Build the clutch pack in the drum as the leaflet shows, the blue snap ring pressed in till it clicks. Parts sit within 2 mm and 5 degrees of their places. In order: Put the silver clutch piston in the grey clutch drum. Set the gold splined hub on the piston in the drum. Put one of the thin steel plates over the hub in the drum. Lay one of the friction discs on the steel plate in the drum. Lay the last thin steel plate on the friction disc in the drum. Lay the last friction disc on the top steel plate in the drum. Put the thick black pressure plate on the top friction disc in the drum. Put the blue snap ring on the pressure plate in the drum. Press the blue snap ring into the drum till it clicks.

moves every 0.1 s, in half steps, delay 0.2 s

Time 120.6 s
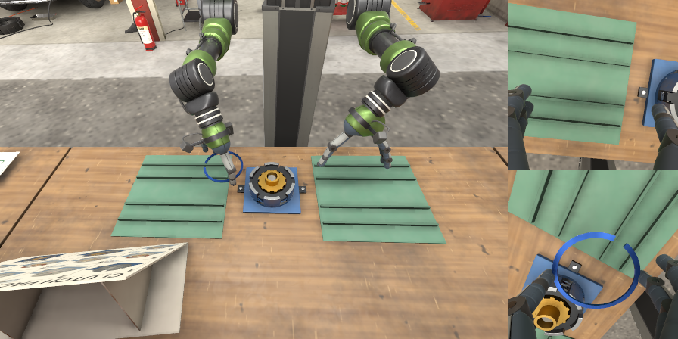C552 R476627354499600500446499584114t500441646i512583639m488563646e473568455 L563622350499596472400499501126t500584640i512417641m488417641e581567452

R627510473
R600520479
R568528487
R537524496 L501498502
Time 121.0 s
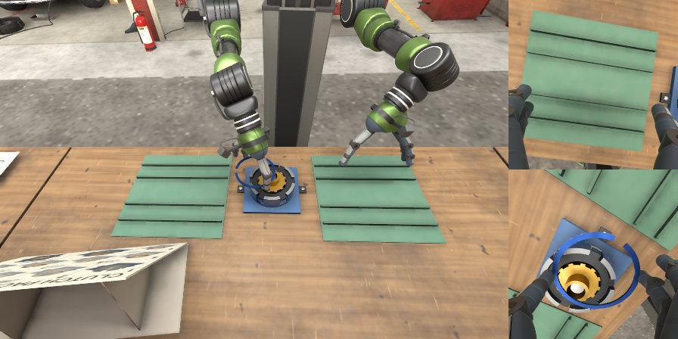C552 R498627348500600499446501584114t500441646i512583639m488563646e475567449 L575622350499594466400499498126t500584640i512417641m488417641e578567455

R516514500
hold
hold
hold
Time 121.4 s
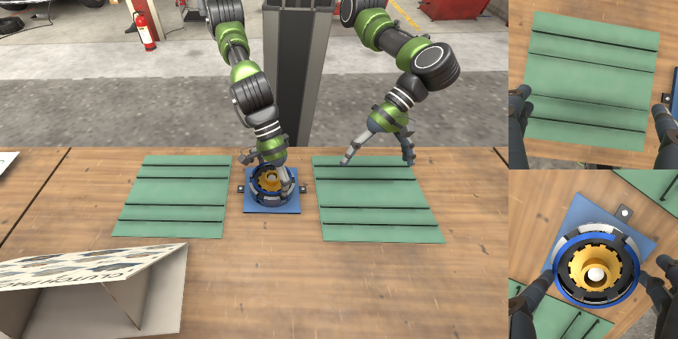C552 R507631347500600499446501584114t500441646i512583639m488563646e477567446 L575622350500594466400499498126t500584640i512417641m488417641e578567455

hold
hold
R497500502 L498500501
hold
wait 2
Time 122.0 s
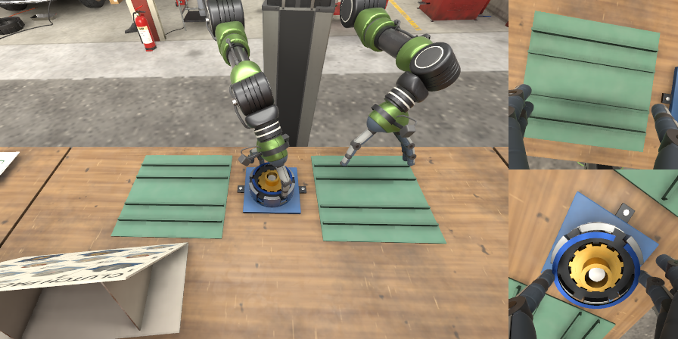C552 R507632347501600499446501584114t500441646i512583639m488563646e477567446 L575622350500594466400499498126t500584640i512417641m488417641e578567455

hold
R499500503501500497500 L499498503
R500502504500498496500
R500504504
R500508504
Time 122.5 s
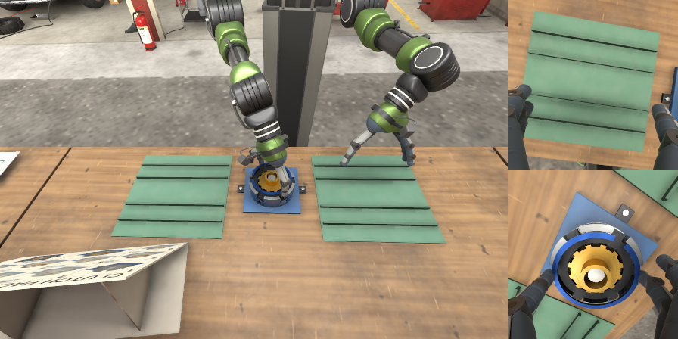C552 R507632347501600499446501584114t500441646i512583639m488563646e477567446 L575622350500594466400499498126t500584640i512417641m488417641e578567455

R499510503
R499512503
hold
hold
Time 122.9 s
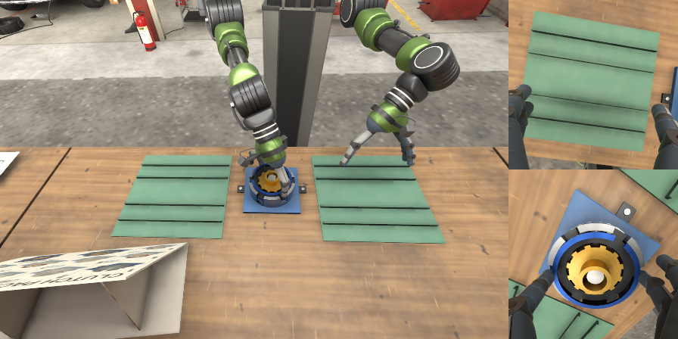C552 R507633347502600499445502583114t500441646i512583639m488563646e477567446 L575622350500594466400499498126t500584640i512417641m488417641e578567455

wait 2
Rt500504501i500501500m500493502
Rt500501500i500499500m500500501
Rt500499500i500501499m500501500
Rt500497500i500503498m500502500
